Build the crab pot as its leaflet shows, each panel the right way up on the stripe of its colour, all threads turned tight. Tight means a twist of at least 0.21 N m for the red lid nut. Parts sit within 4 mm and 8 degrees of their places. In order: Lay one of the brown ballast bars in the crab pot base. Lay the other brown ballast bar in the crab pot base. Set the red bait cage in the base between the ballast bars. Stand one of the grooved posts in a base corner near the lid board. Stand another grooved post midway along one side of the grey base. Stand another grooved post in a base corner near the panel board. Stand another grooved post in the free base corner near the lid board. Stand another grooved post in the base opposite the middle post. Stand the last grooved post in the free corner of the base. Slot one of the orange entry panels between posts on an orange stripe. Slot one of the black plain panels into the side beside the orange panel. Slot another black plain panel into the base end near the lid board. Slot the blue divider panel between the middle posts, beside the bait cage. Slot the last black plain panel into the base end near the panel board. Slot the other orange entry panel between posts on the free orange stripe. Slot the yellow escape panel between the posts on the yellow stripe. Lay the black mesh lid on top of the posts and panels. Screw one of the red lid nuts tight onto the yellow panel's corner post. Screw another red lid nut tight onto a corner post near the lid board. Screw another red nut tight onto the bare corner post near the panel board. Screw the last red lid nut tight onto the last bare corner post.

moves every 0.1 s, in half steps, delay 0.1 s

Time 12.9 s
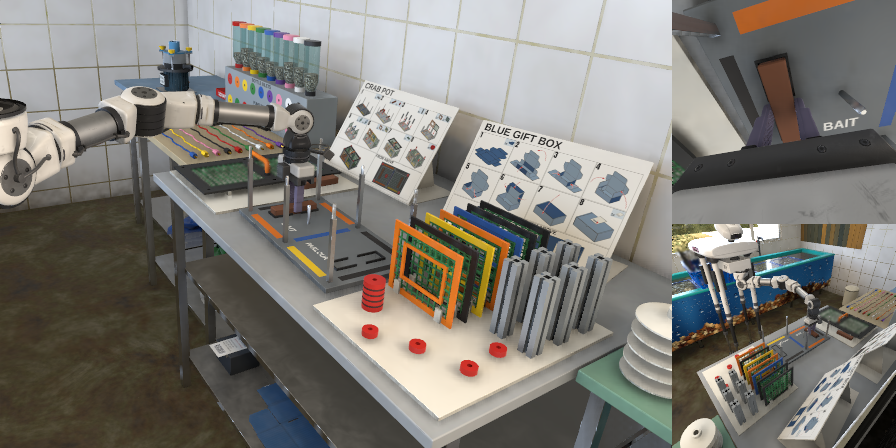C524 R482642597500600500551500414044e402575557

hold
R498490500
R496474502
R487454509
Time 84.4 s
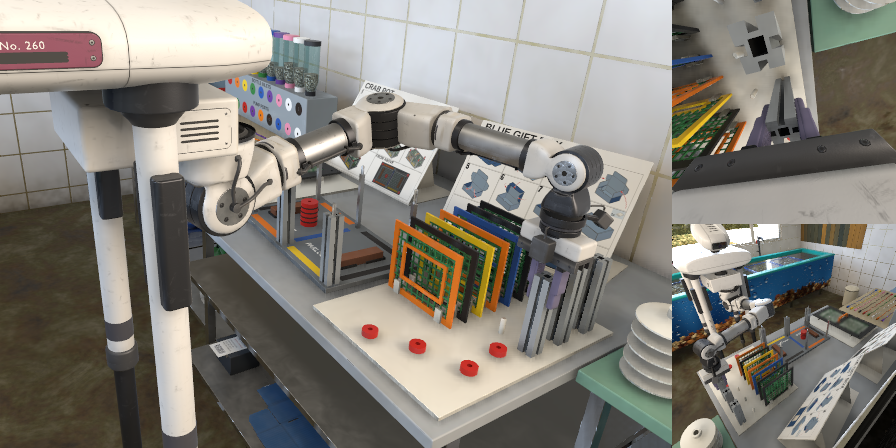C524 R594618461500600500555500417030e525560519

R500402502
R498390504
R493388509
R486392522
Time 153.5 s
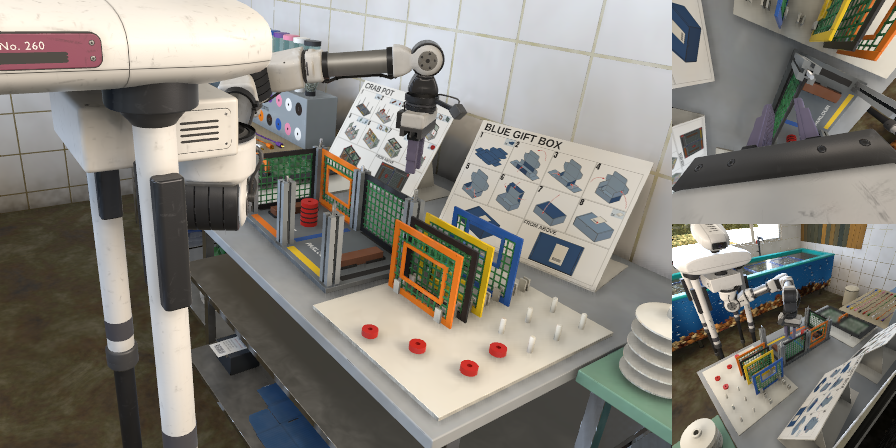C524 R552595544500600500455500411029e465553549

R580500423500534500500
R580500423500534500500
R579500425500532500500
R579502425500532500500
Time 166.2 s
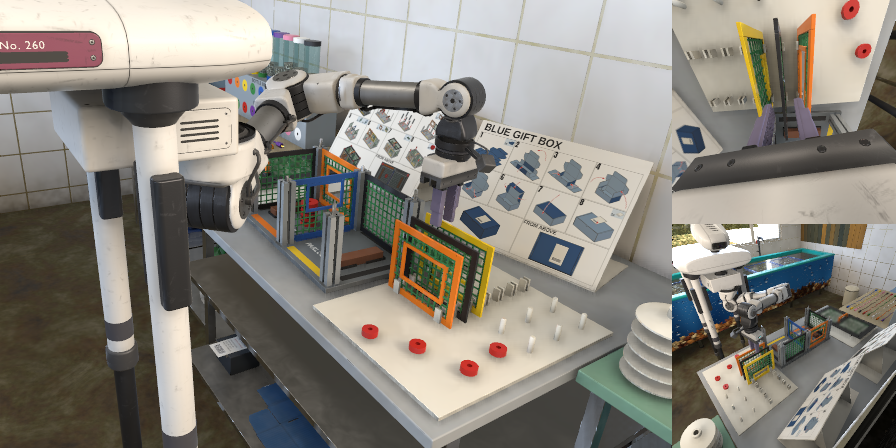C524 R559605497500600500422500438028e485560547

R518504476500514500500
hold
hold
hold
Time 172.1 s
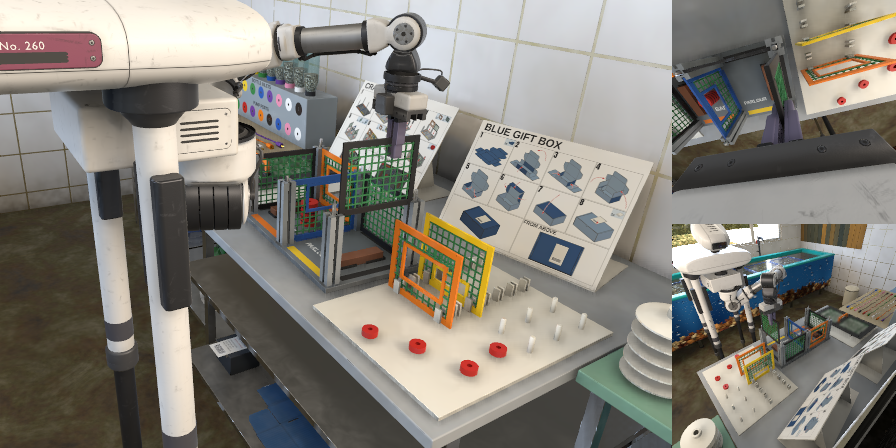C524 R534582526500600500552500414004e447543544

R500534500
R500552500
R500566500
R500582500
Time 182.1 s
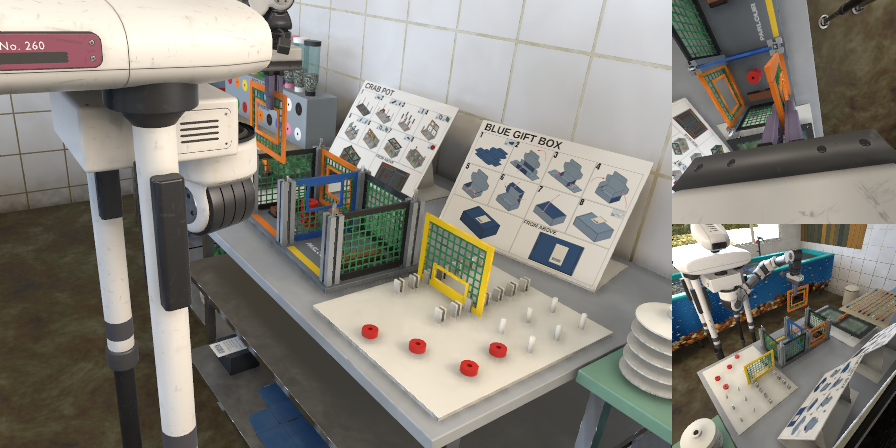C524 R470571568500600500414500448004e399547523

R504524502502502502500
R504532502
R502536500
R500530500
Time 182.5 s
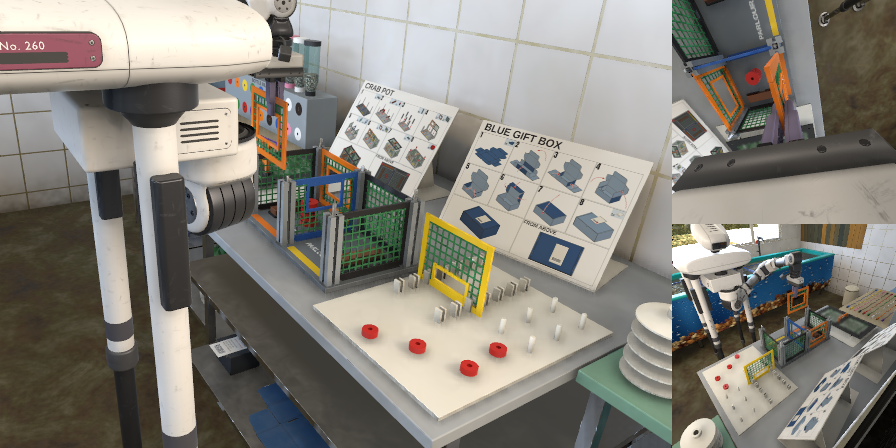C524 R471577568499600501414500449004e398550524

R500520500
R500516500
R500514500
hold
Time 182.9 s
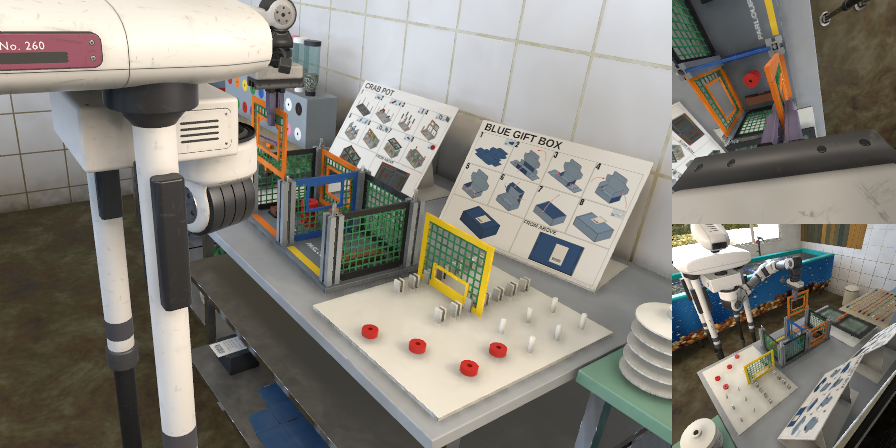C524 R471582568499600501414500449004e397552524

R500502500
hold
hold
R500516500
R500534500
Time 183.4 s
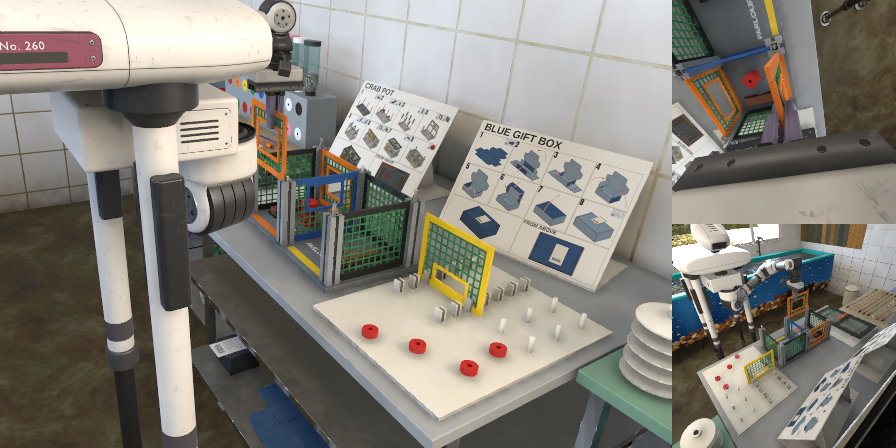C524 R471582568499600501414500449004e397553524

R500552500
R500564500e488522497
R500582500e485506488
R500594500e487508489
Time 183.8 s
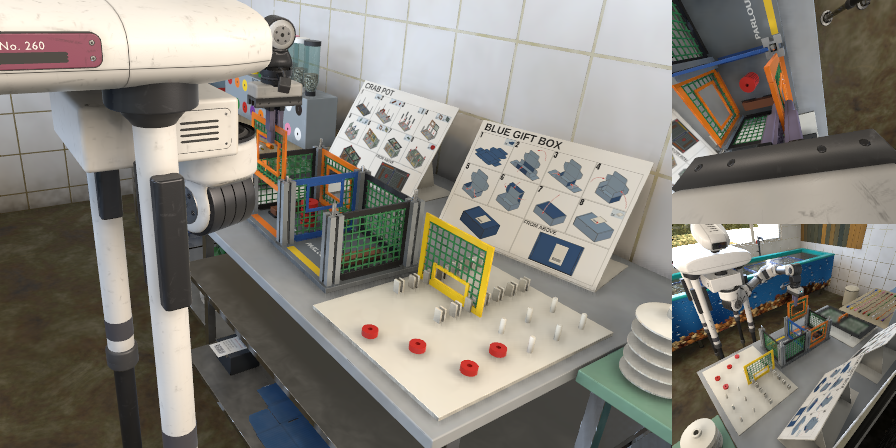C524 R471594568499600501414500449004e394556524

R500594500e488526497
R500584500e490536503
R500560500
R500538500
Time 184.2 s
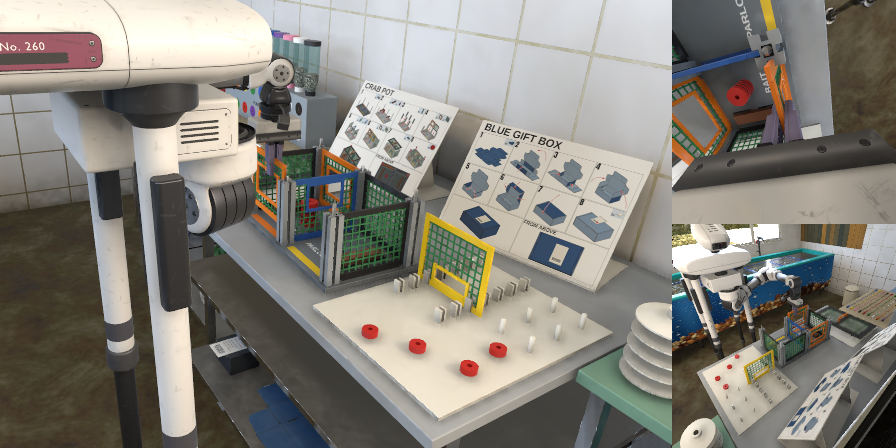C524 R471613568499600501414500449004e392562524

R500524500
R500516500
hold
hold
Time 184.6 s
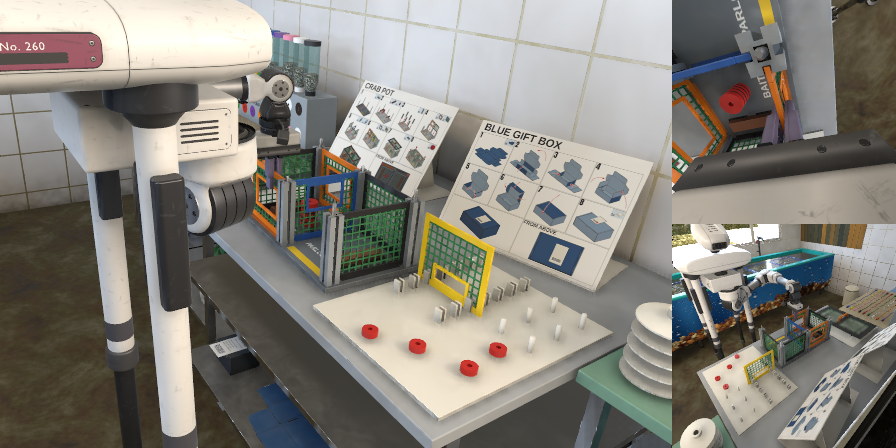C524 R471618568500600501414500449004e392564524

hold
R500502500500500500522
hold
hold
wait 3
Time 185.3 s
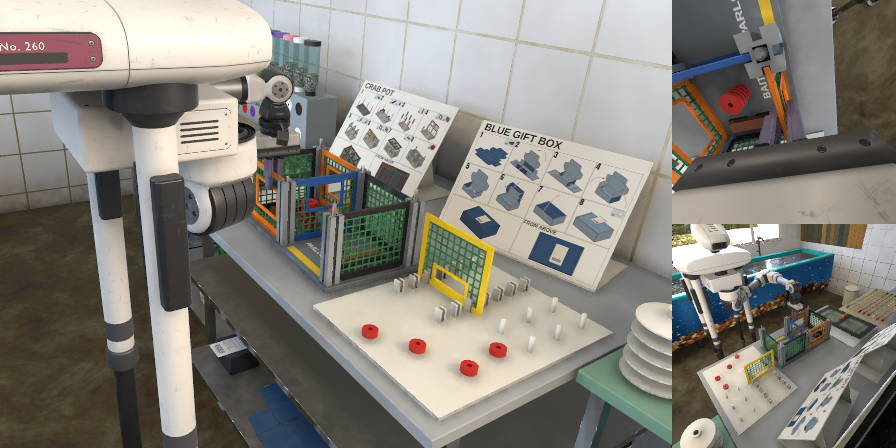C524 R471618568500600501414500449024e392564524

hold
hold
R500488500
R500468500
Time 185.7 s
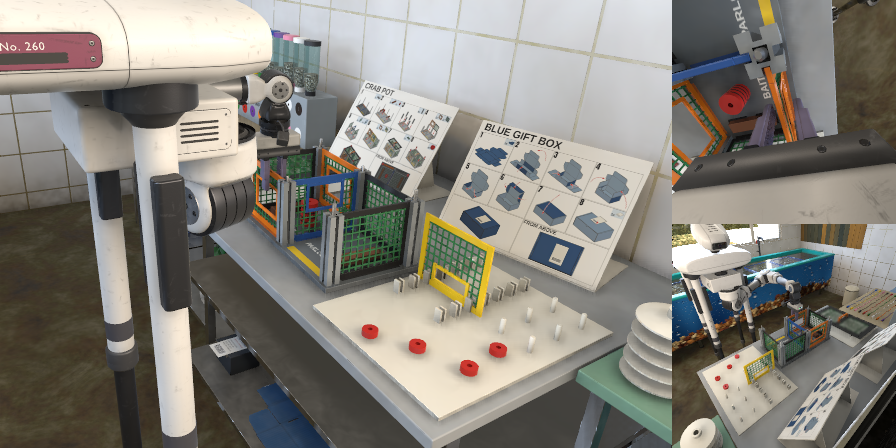C524 R471618568500600501414500449026e392564524

R506444495
R517422490
R536420476
R558434462500498500500
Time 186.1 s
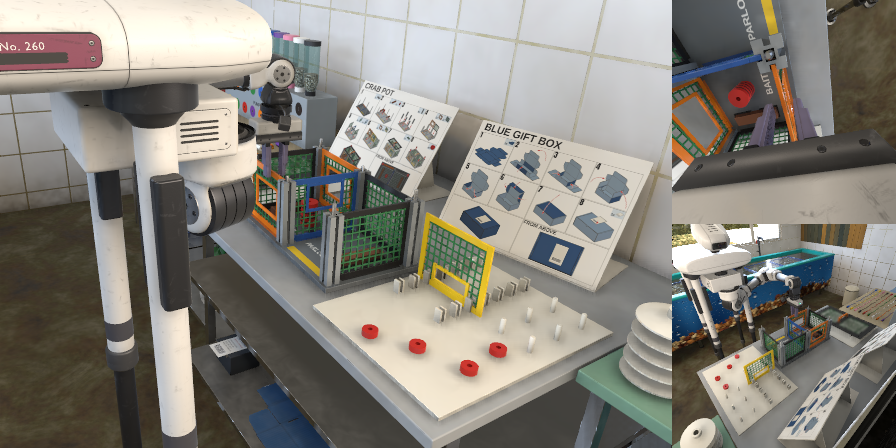C524 R473605566500600501414500449026e395556524

R575460450
R586484443
R590500440
R592506438
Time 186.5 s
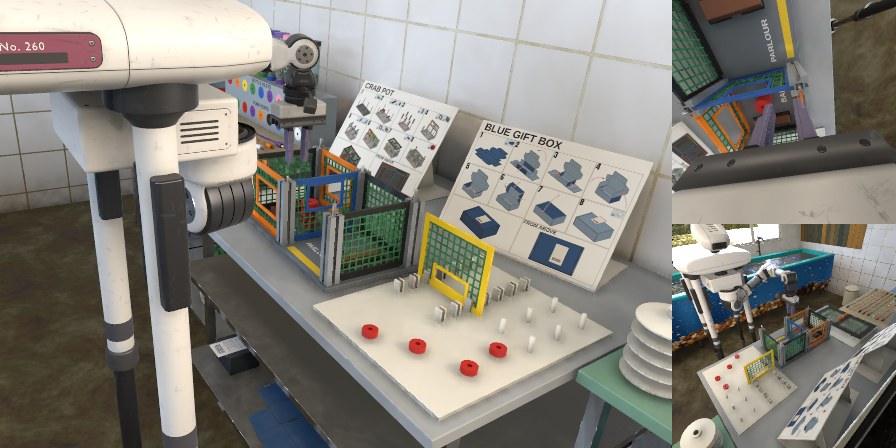C524 R489598555500600501415500448026e405550530

R590510438498498500500e568504549
R590510438e574508550
R592510440500498498500
R592508438e587502541
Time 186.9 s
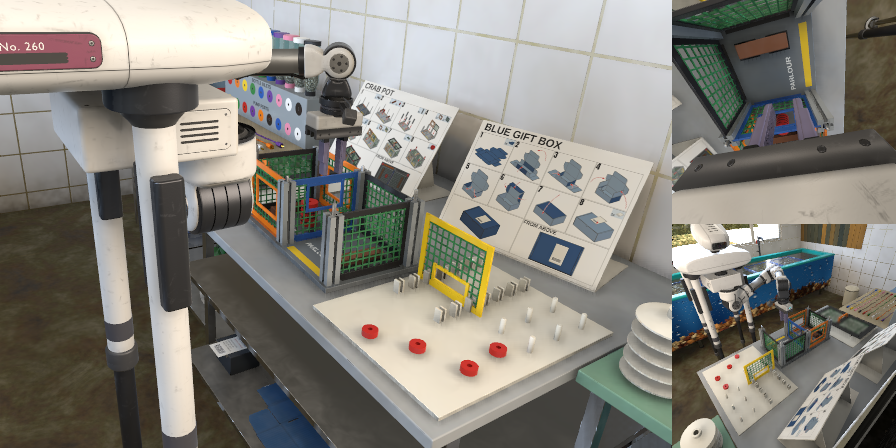C524 R508599542499600500415499447026e421549540

R590508438e595516544
R590510440500498500500e600504534
R590510440
R590508438e605508521
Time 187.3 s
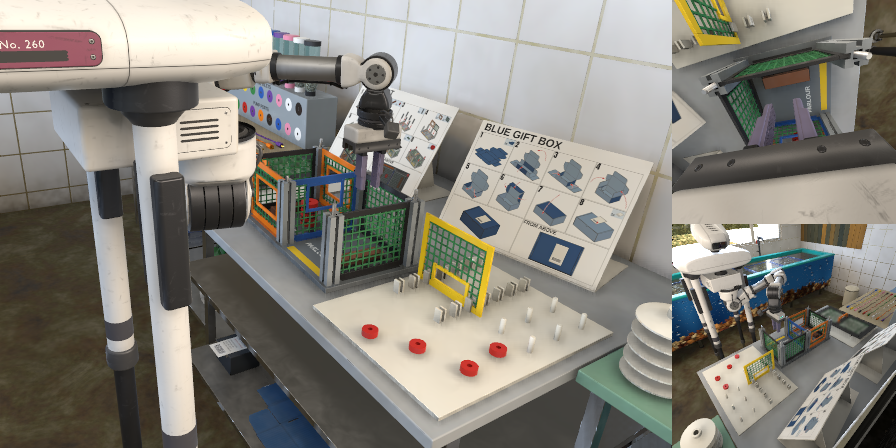C524 R530602527499600501416500446026e442549546

R592508438498498498500e611524520
R592510438e610514508
R590510440e606498495
R590508438
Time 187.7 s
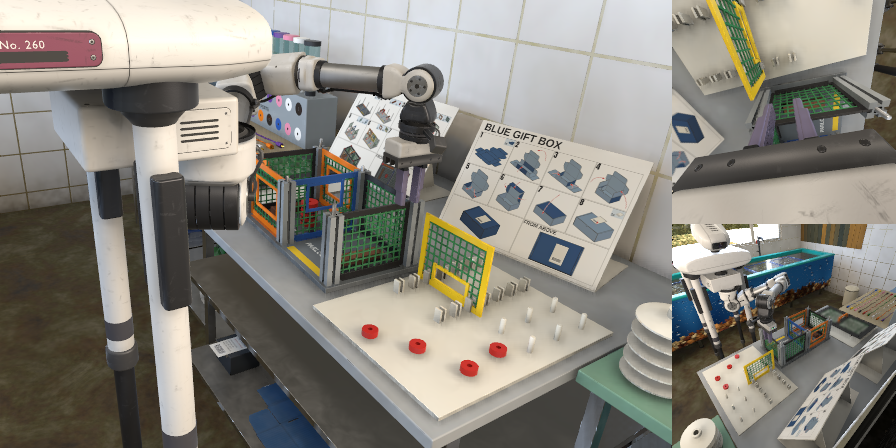C524 R549604514499600500416499445026e466551548

R588508440
R584508443500498498500
R571506452
R553504464
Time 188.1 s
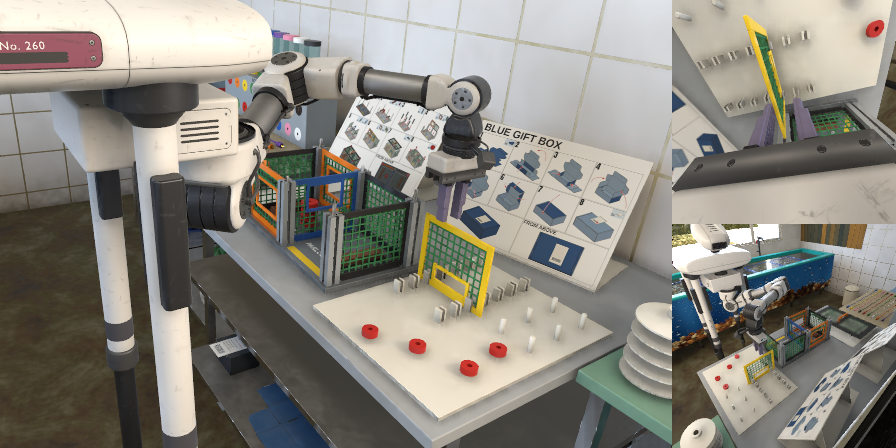C524 R566605502499600500417499444026e486551543

R532502479
R513502493
hold
R500500500
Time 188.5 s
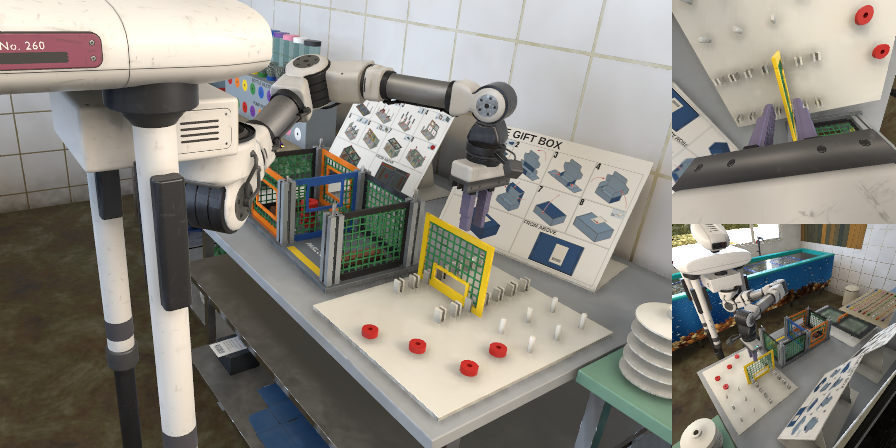C524 R570606499500600500417500444026e490551542

hold
R500508498
R500526498
R498540498
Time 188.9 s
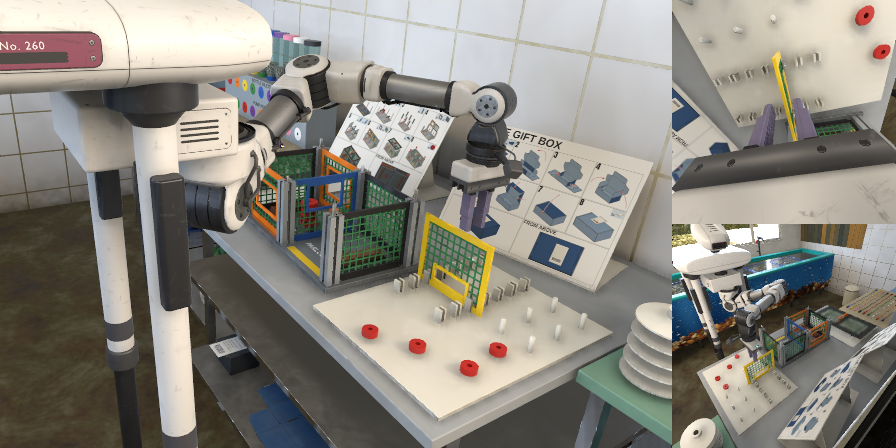C524 R570608499500600500417500444026e490552542

R498548498
R500546500
R500542500
R500532500
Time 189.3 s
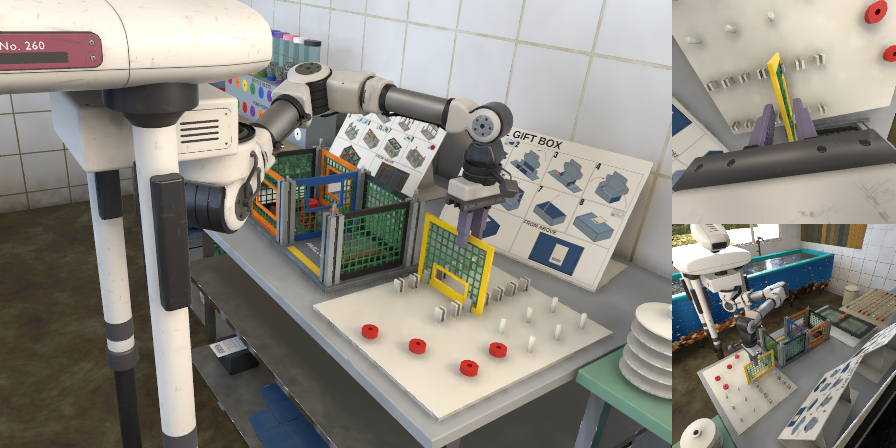C524 R570617499500600500417500444026e491556543

hold
hold
hold
R500500502502500500474
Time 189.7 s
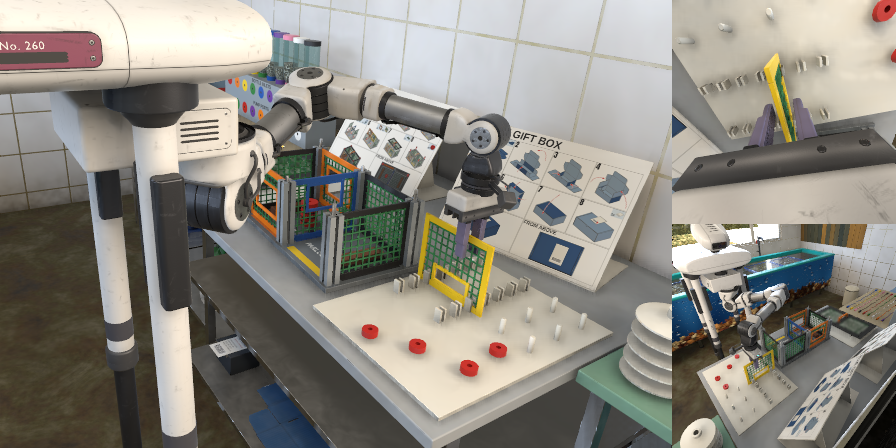C524 R570619499500600500417500444026e491557543

hold
R500500500
hold
hold
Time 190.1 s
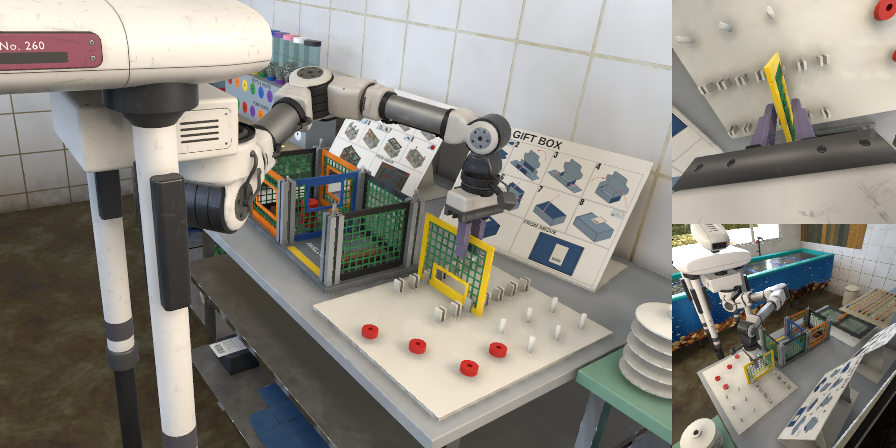C524 R570619499500600501417500444008e491557543

hold
hold
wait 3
R500480500
R500456500
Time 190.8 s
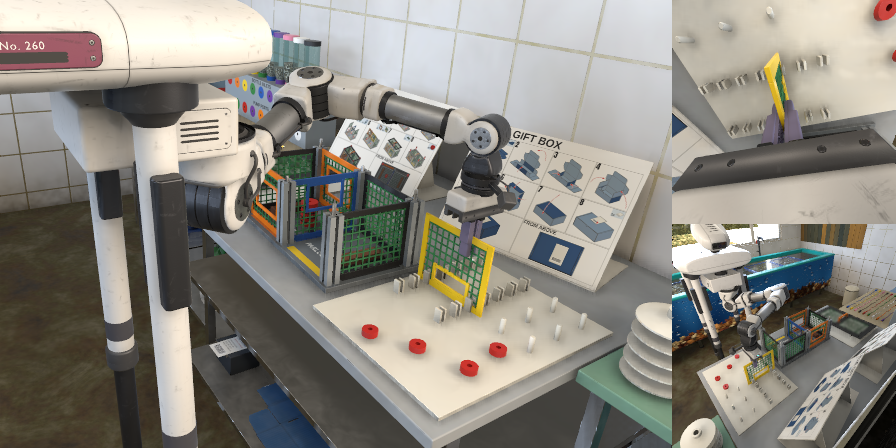C524 R570618499500600500417500444004e491556543

R500426500
R500406500
R494396503
R486394503
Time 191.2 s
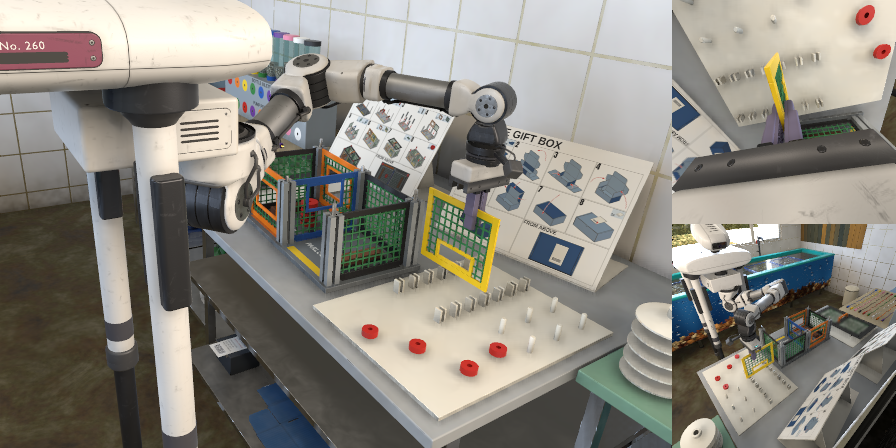C524 R570600499500600501417501444004e489548541

R471398509e482484500
R455404515e471494509
R436420523498502500500
R421434529
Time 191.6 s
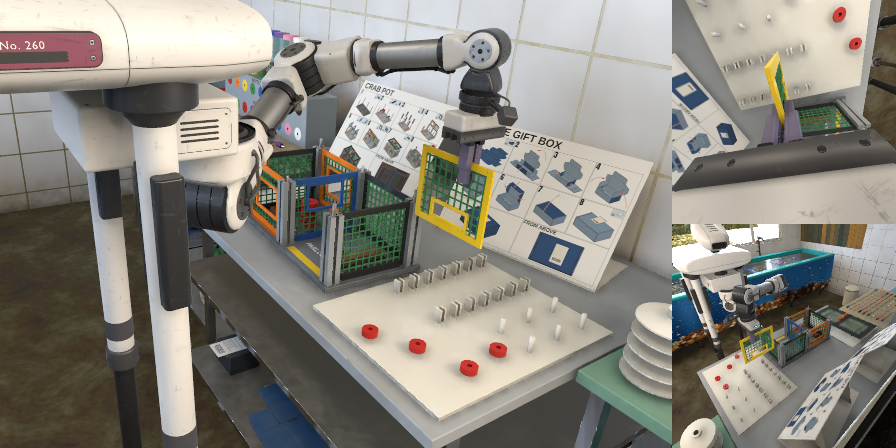C524 R561580502501600500417501445004e482544542

R409456532500502502500
R403472534500502502500
R397486535e395498511
R395494537500502502500e388504508
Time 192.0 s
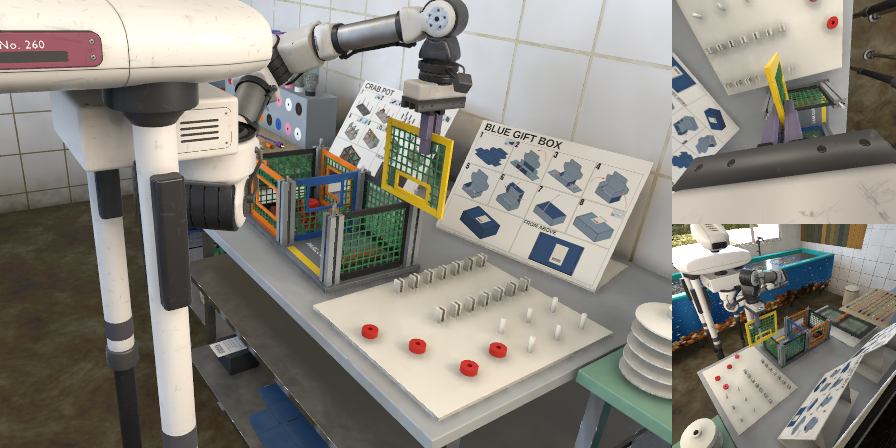C524 R541573509501600500416501446004e463543545

R393496536500502502500
R395498535
R395498537500502500500e386518490
R395498537e374498469
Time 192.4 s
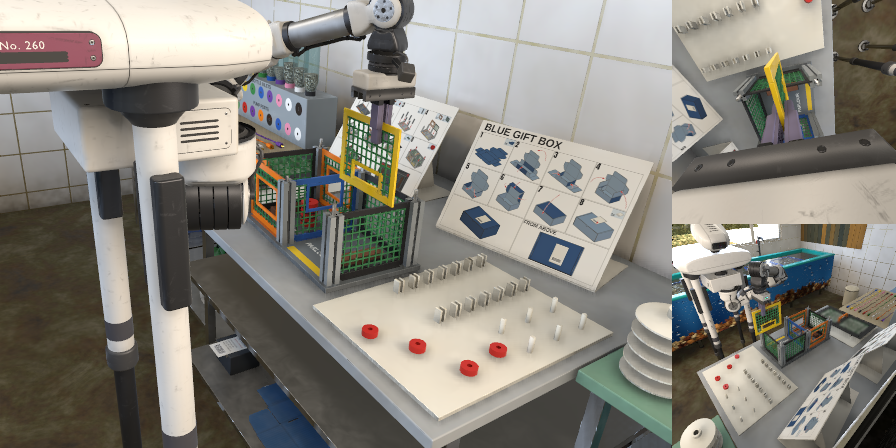C524 R516572518501600500415501447004e440547545

R399498535500502502500e381498462
R407498532e393498455
R428498526e420502462
R452498517500502500500e449508477
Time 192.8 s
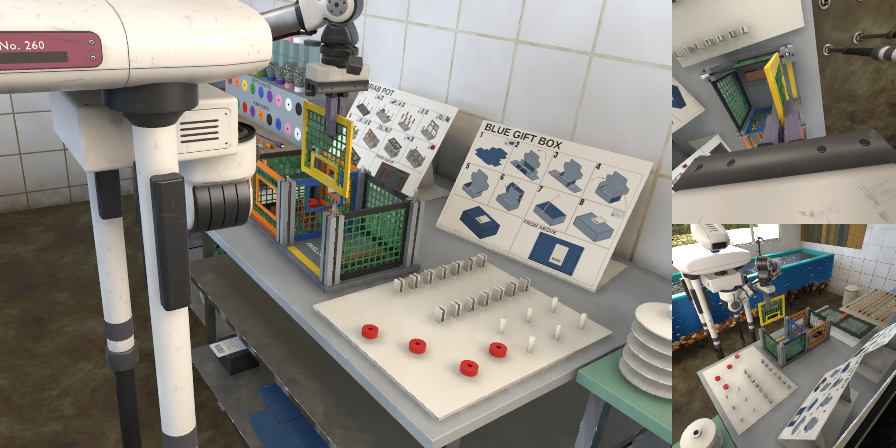C524 R499571524500600500415500448004e417547537

R477500509
hold
hold
hold
R498512498e489492489
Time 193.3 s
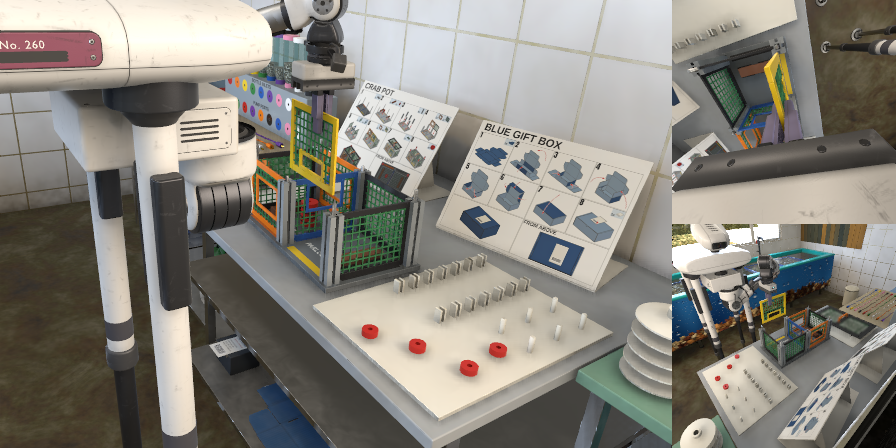C524 R497571525500600500414500449004e414548536

R498524498e480482478
R498532498e482492484
R498536500e489506495
R500530500
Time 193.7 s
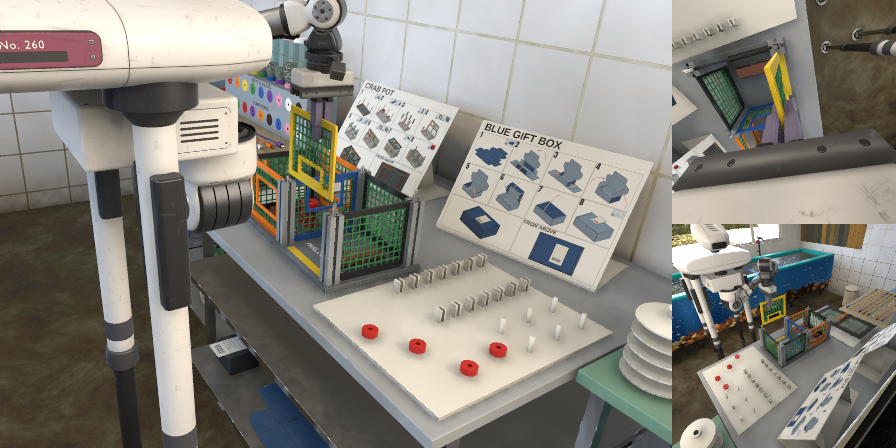C524 R497577524500600501414500449004e411547533

R500522500
R500514500
R500512500
R500508500
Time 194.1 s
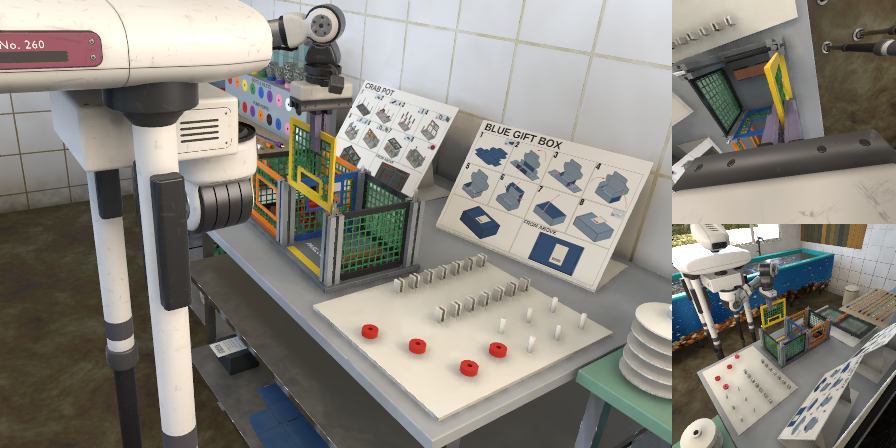C524 R497581524500600500414500449004e410549534

hold
hold
hold
R500516500
R500534500
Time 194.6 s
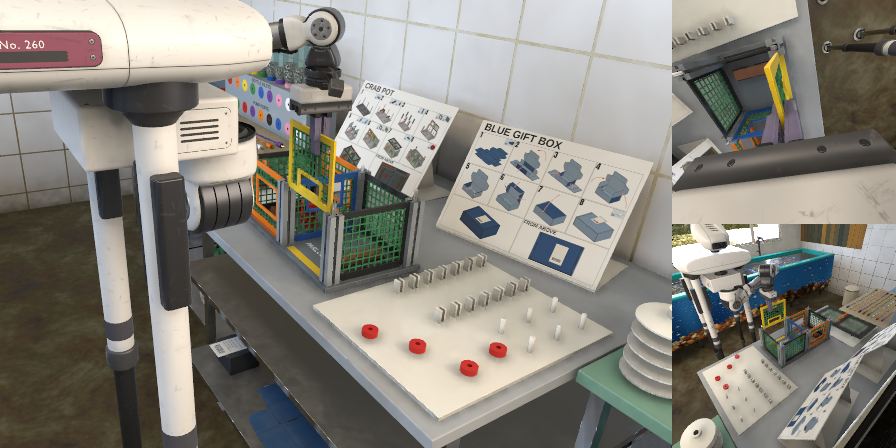C524 R497582524500600501414500449004e410550534

R500552500
R500566500
R500582500
R500594500
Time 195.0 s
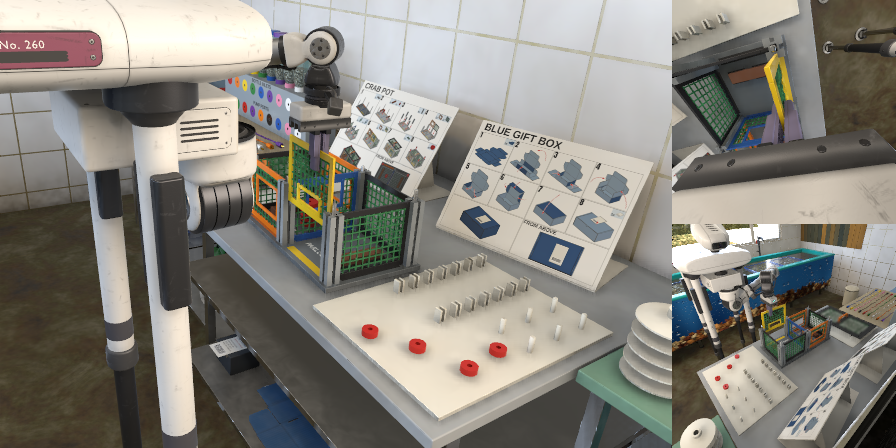C524 R497594524500600500414500449004e409556536

R500592500e492534505
R500582500e494526503
R500560500e498524504
R500538500e500520504
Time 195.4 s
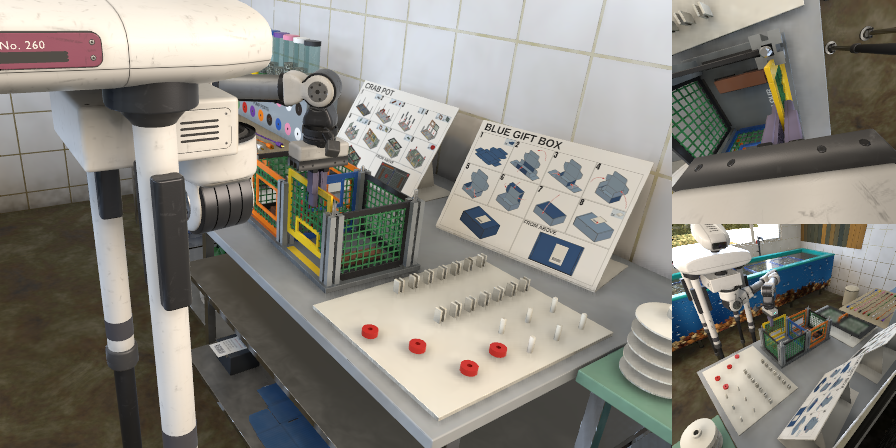C524 R497613524500600500414500449004e407563537

R500522500
R500516500
R500508500
hold
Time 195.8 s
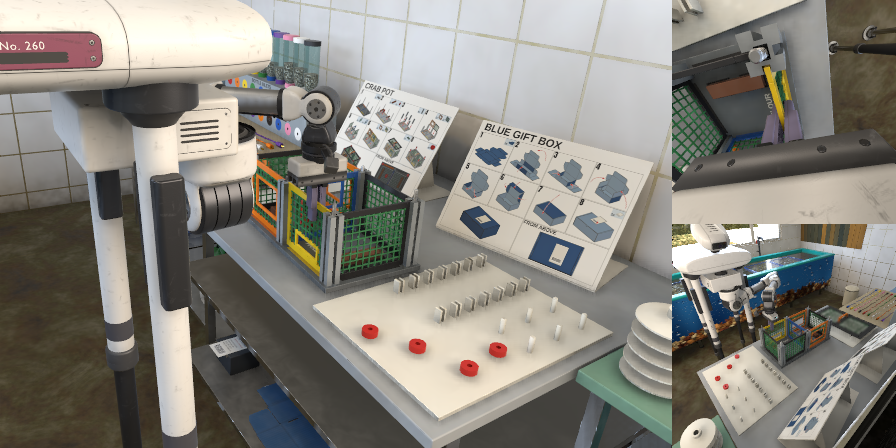C524 R497618525500600501414501449004e407565537

hold
R500502500500500502522
hold
hold
hold
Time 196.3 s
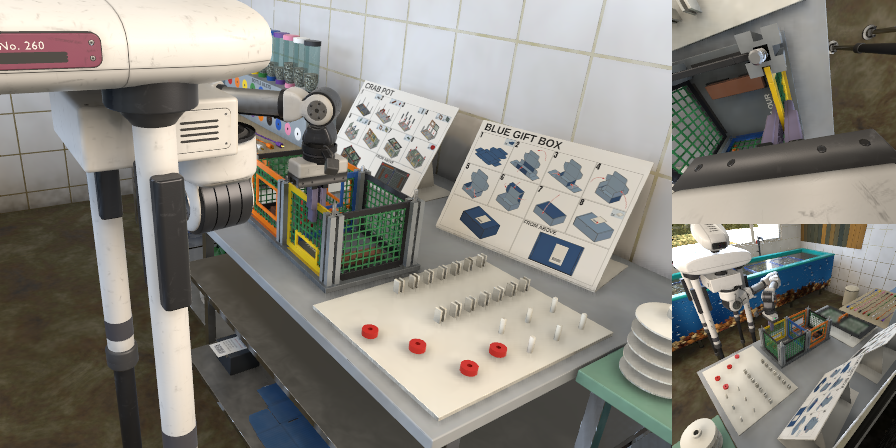C524 R497618525500600500414500449005e407565537

hold
hold
R500488500
R500470500
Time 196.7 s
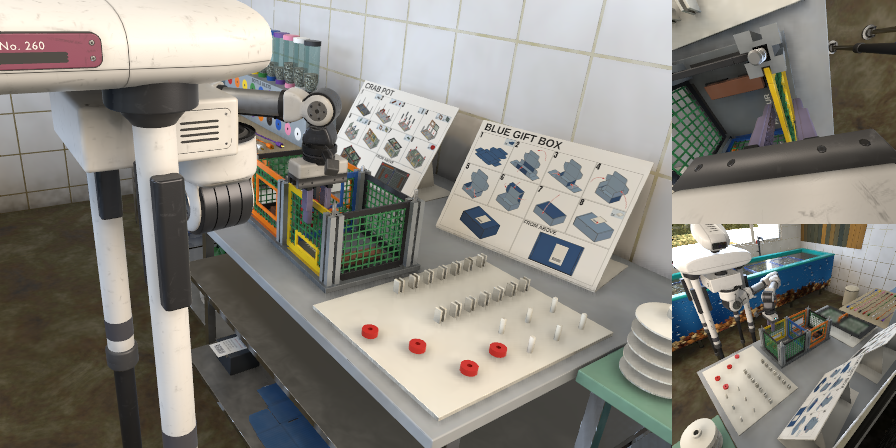C524 R497618524499600501414500449026e408564537

R499448506
R496426519
R492420539
R486432562500498500500
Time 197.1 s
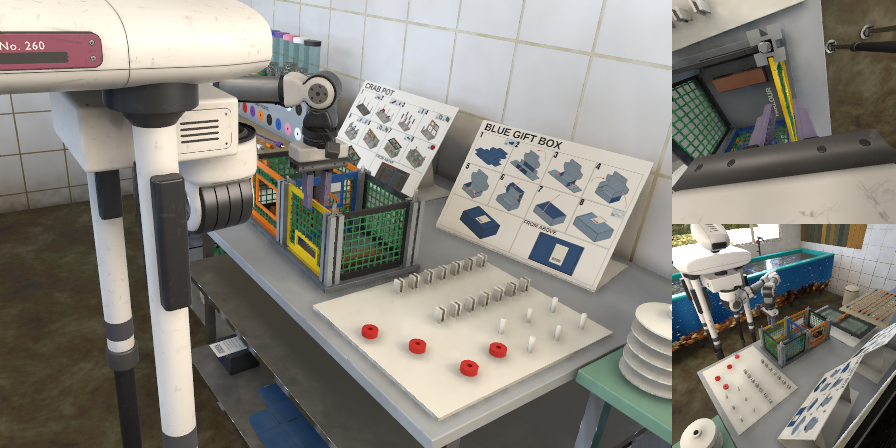C524 R496605527500600501414500449026e407559536

R483456582500498500514e486480483
R478480597e484474480
R477498603e491490489
R477506605500498500500e498510502
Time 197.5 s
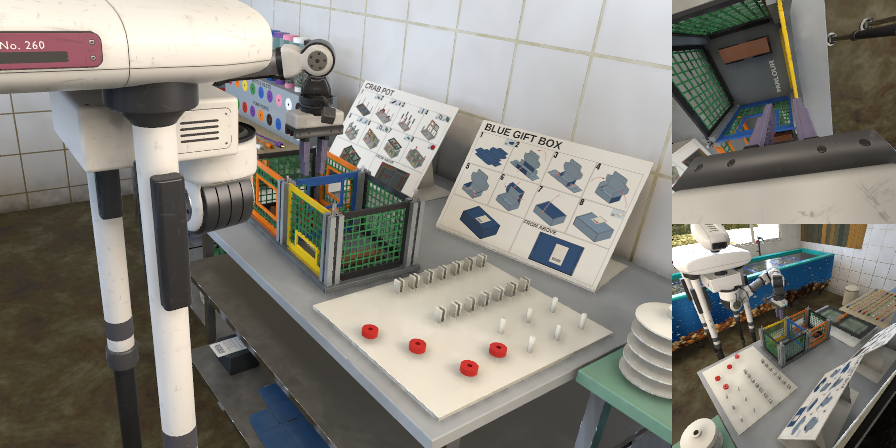C524 R493597545500600500415500448026e404556533

R479510605e503520510
R479510605e507516511
R479510605
R479508605
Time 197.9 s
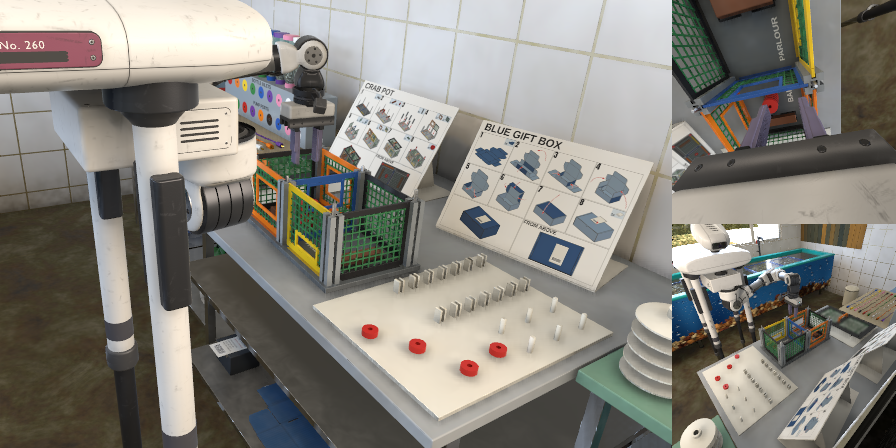C524 R488599567500600500415500447040e406559535

R479510603
R479510603502498500500
R479510605
R479510605
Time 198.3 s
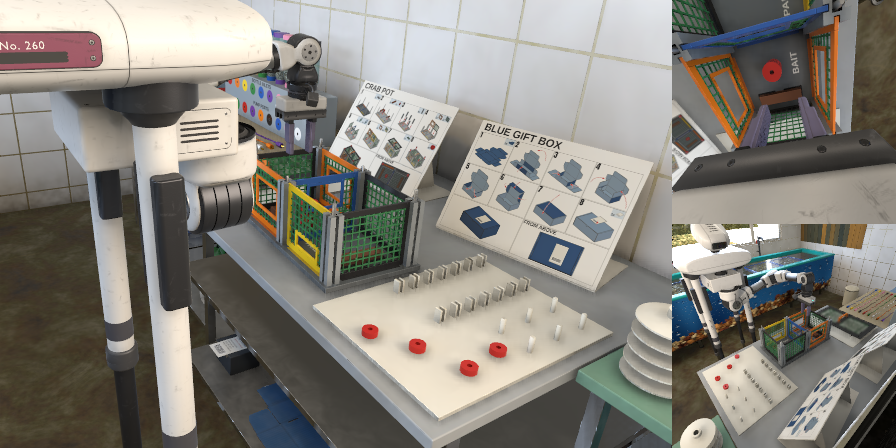C524 R483600591500600500415500447040e412562539

R479510605
R479510605500498502500
R481514605
R481518603
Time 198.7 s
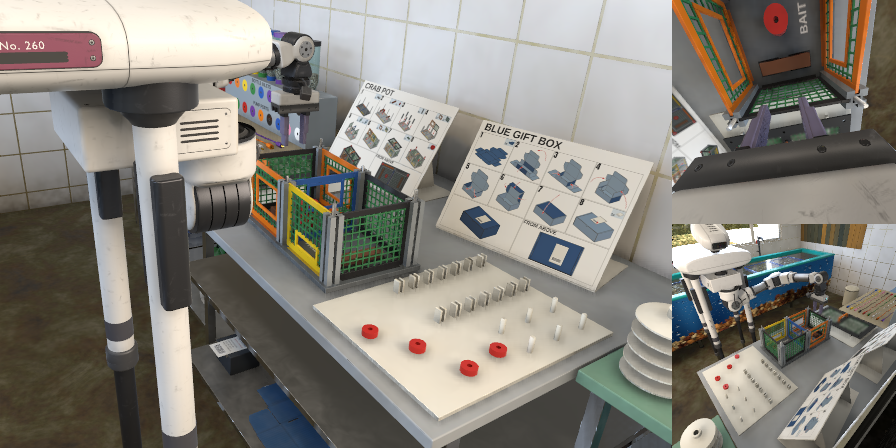C524 R479602611500600499416499446040e423563545

R482534596
R485554586
R489574566
R493586543
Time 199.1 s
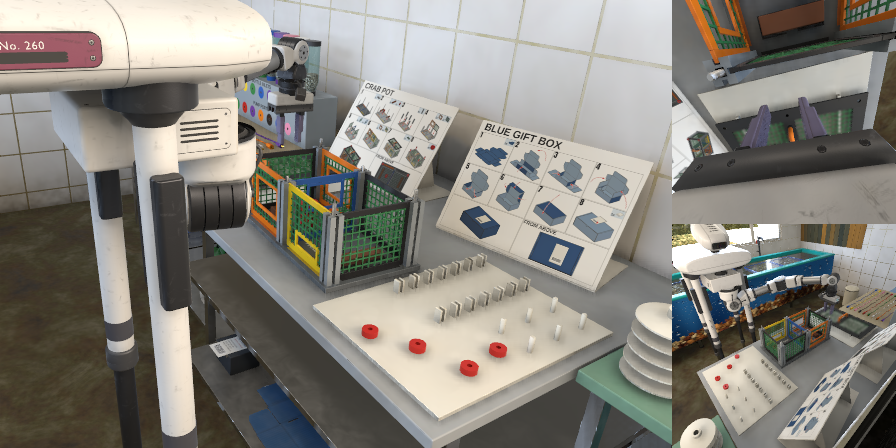C524 R476610630500600499416499446040e437568551

R496580523
R499562510
R500538502
hold
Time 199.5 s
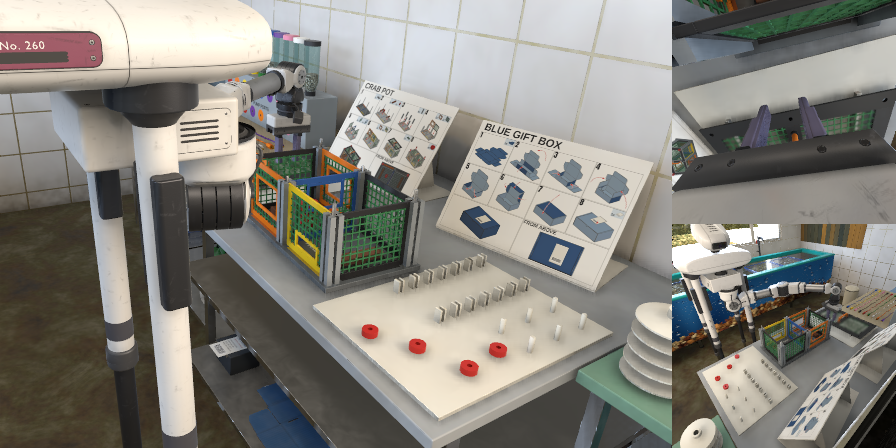C524 R475625634500600500416499446040e438575552

hold
hold
B500502500
B500507500
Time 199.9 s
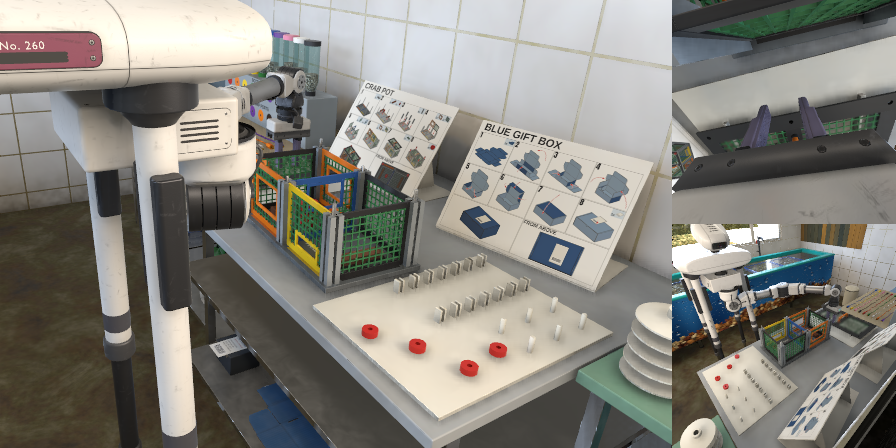C524 R475626634500600500416500446040e438575552

B500514500
B500522500
B501528500
B501533499
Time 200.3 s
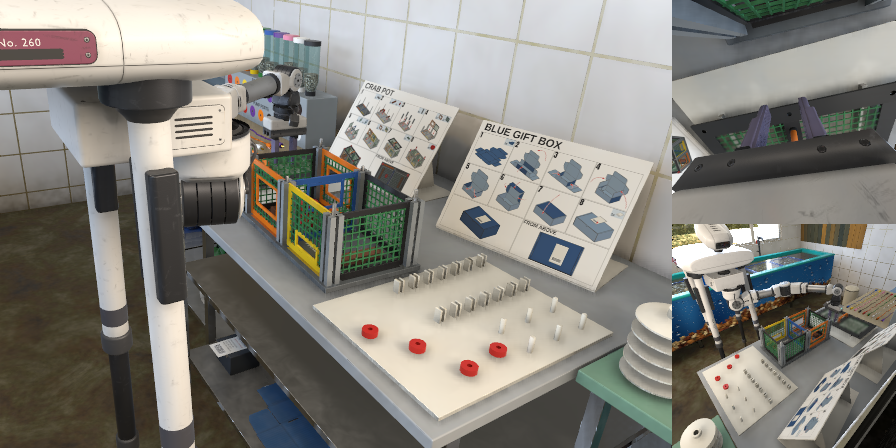C524 R470626641500600500416500446040e433575559

R500502502 B501537499
B501540499
B501541500
B501540500
